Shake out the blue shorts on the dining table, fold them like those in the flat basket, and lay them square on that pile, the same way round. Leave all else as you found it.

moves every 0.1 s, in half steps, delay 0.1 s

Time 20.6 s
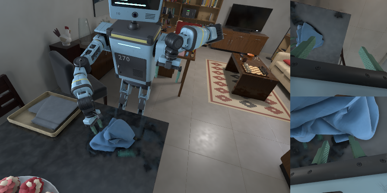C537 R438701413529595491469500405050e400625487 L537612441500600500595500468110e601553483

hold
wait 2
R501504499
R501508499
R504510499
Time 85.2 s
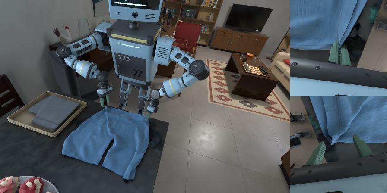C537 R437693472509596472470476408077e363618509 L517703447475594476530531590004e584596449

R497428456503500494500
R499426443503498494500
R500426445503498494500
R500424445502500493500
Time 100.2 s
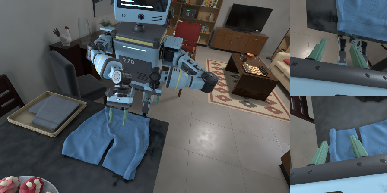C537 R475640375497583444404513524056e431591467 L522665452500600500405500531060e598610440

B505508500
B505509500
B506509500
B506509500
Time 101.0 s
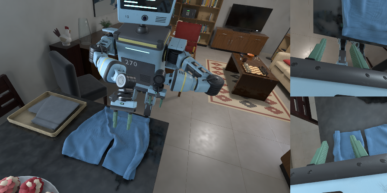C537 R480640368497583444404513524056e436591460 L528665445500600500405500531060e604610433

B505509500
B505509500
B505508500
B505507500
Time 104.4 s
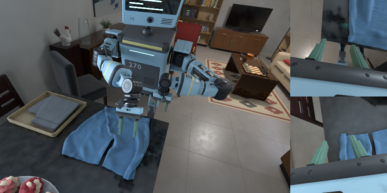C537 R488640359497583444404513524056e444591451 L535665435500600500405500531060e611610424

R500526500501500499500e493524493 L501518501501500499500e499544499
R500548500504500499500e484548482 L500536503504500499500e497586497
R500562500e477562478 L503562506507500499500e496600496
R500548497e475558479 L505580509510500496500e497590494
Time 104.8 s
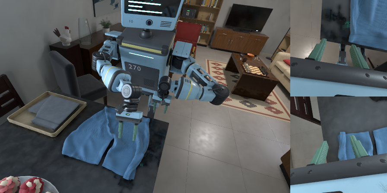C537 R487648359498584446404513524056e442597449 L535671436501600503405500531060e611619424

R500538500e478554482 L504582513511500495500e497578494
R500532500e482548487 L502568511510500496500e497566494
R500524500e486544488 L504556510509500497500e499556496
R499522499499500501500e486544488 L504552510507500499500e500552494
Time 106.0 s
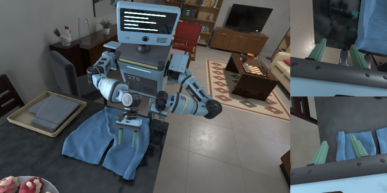C537 R487658359497583444404512523056e435616443 L537694440505599514405500531060e610646422

R399528518516502499500
R402528518516500499500
R405526518516500499500
R405526518516502499500
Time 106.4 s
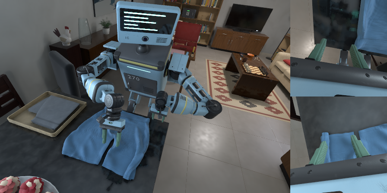C537 R465664363497589454404510526060e420619446 L536694440505599514405500531060e610646422

R403524517516502499500
R403524517514502500500
R405524518514502500500
R405526518517502501500
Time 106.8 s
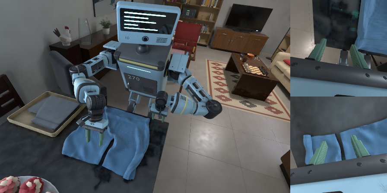C537 R444669367497593464404508528060e408621451 L536694440505599514405500531060e610646422

R402526518517500501500
R405526518516500499500
R405524518516502499500
R405524518514502500500
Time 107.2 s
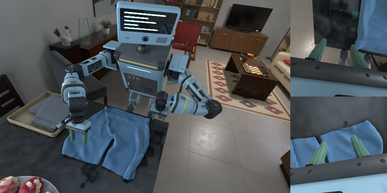C537 R423675371497597476405504529060e400623456 L536694440505599514405500531060e610646422

R406524520514502500500
R406524520516502499500
R405524518514502500500
R412522517513500499500
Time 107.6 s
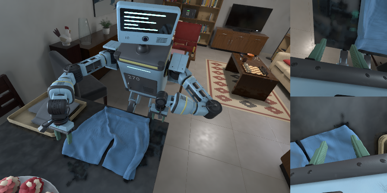C537 R401680375497599487405501531060e396625458 L537694440505599514405500531060e610646422

R447512511508500500500
R484504504
hold
hold
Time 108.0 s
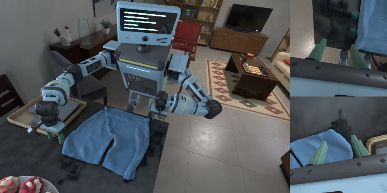C537 R392682377497600492405500531060e397625458 L537694440505599514405500531060e610646422

R503512503496488501480
R505522509492476500500
R505528511492472500500 L500500500
R505526511490472501500
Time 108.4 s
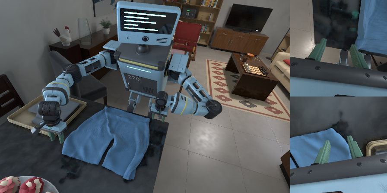C537 R393686378498599488402500520040e393627461 L536694440505599514405500531060e610646422

R507526510490472501500
R507528513490472498500
R508528512490474498500
R507526510490474501500
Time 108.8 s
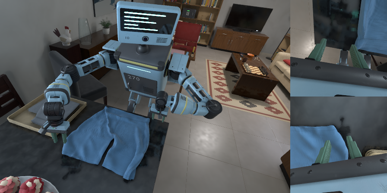C537 R394692381501598481400501499040e387631467 L537694440505599514405500531060e610646422

R507526510490472501500
R505528511492474500500
R503530506494484500500
R500532497
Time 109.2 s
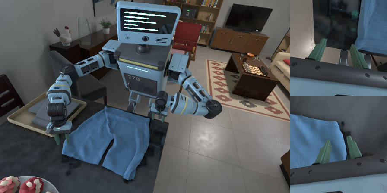C537 R396698383505597475402500480040e383635472 L537694440505599514405500531060e610646422

R499534493
R499532493
R499520496
hold
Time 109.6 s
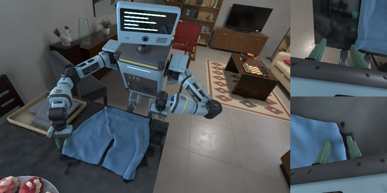C537 R395705382505597474402500479040e384638471 L537694440505599514405500531060e610646422

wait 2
R500500500
R500504500
R501508501
R501510501
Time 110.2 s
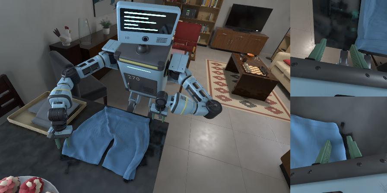C537 R395705382505596474402500479040e385639471 L537694440505599514405500531060e610646422

R500510500501498499500
R500512500
R501512501
R501508501
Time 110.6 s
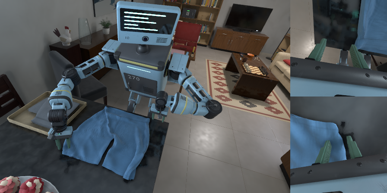C537 R395707382506597475402500478040e385640471 L537694440505599514405500531060e610646422

R500504500
hold
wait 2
R499502501500500500493
hold
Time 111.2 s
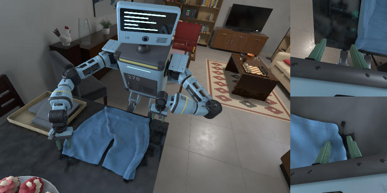C537 R396708382506597475402500478040e386640471 L537694440505599514405500531060e610646422

R500502500
hold
R500502500500500500493
hold
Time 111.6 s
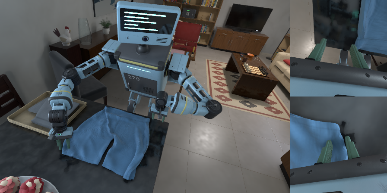C537 R396708382506597475402501478033e386640471 L537694440505599514405500531060e610646422

hold
hold
R499502499501500501493
hold
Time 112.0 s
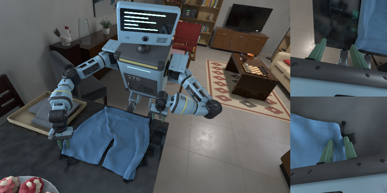C537 R396708382506597475402501478020e385640471 L537694440505599514405500531060e610646422

hold
hold
R500502500499500501493
hold
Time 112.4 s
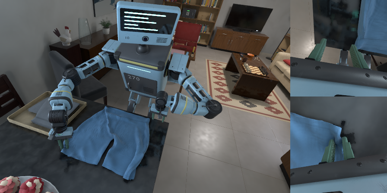C537 R396708382506597475402500478013e386640470 L537694440505599514405500531060e610646422

R497502500
hold
hold
R500502500500500500494
R500502500500500500494
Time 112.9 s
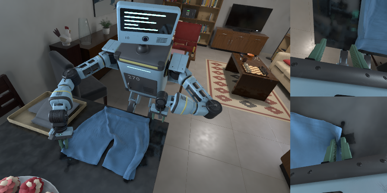C537 R396708382506597475402500478006e386640471 L537694440505599514405500531060e610646422

R500502500500500500495
hold
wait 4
R497488500
R497474500
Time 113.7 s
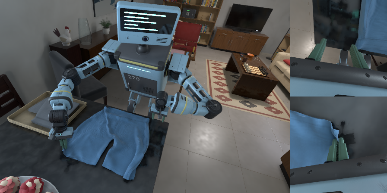C537 R396708382506597475402500478003e385640471 L537694440505599514405500531060e610646422

R496466498
R496464498500502500500
R494464500
R496466501
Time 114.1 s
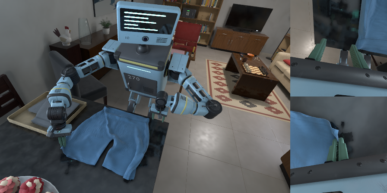C537 R395702382505597475402500478003e384637471 L537694440505599514405500531060e610646422

R496468501
R497466500
R496468501e493478501
R496470501
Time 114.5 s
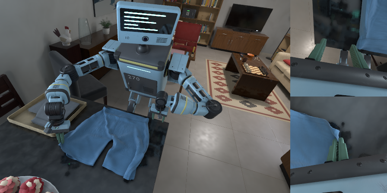C537 R394694383505597475402500479003e382634472 L537694440505599514405500531060e610646422

R497480500
hold
hold
hold
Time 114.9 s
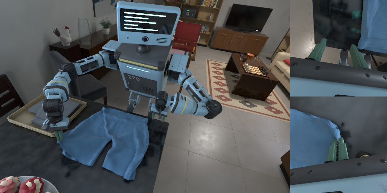C537 R393690383505597475402500479003e382631472 L537694440505599514405500531060e610646422

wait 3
R497508500498504507500
R494514500497506517500
R494516500495506521500
R493514498494506522500
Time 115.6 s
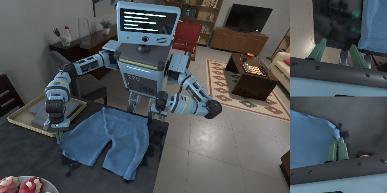C537 R393692383499597474402494481003e382631472 L537694440505599514405500531060e610646422

R492516500495506521500
R494514500495506521500
R494514500495506521500
R493516501496506523500
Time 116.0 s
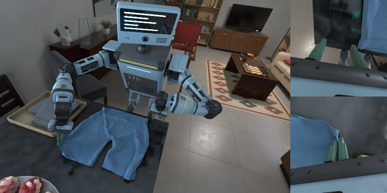C537 R392695383482594470404477486003e382631472 L537694440505599514405500531060e610646422

R493520501497504520500
R493522498497504517500
R493524498498504516500
R492524500500504514500
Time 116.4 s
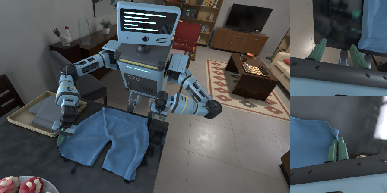C537 R390699383468589469408463490003e384633470 L537694440505599514405500531060e610646422

R492524500500504514500
R492522500500504514500
R494514500498502510500
hold
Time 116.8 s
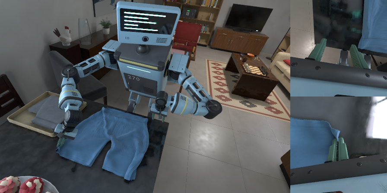C537 R388704383457585469412453493003e387635468 L537694440505599514405500531060e610646422

hold
hold
R500500500500500500523
hold
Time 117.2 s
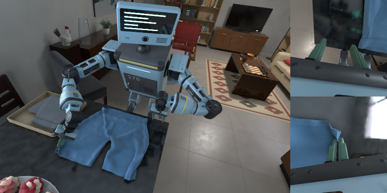C537 R388705383456584469413452493003e387636468 L537694440505599514405500531060e610646422

hold
hold
hold
hold
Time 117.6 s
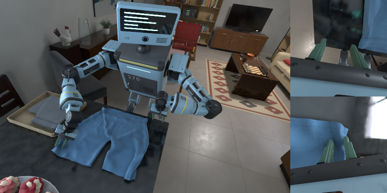C537 R388705383456584469413452493026e387636468 L537694440505599514405500531060e610646422

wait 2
R506482500500500500515
R514464500
R514458500
R517460501501500499515
R528452495499506487500
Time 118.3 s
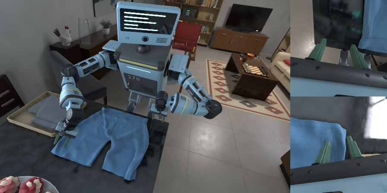C537 R390699383456584469413452493041e386633468 L537694440505599514405500531060e610646422

R541446491498512474500
R546442490497516470500
R547442489497518470500
R547442486497516470500
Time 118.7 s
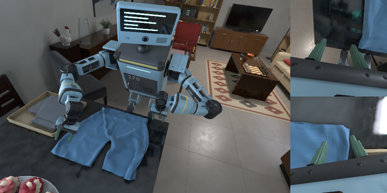C537 R398687381467590470406466501056e386629467 L537694440505599514405500531060e610646422

R547440486497516470500
R547440489497516470500e507476490
R544444489498514472500
R527466491498510483500
